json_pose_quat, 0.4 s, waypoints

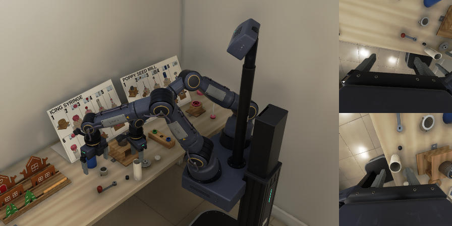R 365 273 945, 0 0 -100, 96 -29 0, 56. L 400 502 1042, 0 0 -100, 0 -100 0, 110. Base. Camera -675 1398 2322, 49 -64 -59, -80 -60 1
{"right": {"position": [0.365, 0.273, 0.945], "rotation": [0.001, 0.804, 0.595, -0.001], "gripper": 0.056}, "left": {"position": [0.400, 0.502, 1.042], "rotation": [0.000, 1.000, 0.000, -0.001], "gripper": 0.110}, "base": [0.000, 0.000, 0.000]}

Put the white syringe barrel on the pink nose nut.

{"right": {"position": [0.366, 0.275, 0.886], "rotation": [-0.002, 0.804, 0.595, -0.002]}, "left": {"rotation": [0.000, 1.000, 0.000, 0.000]}}
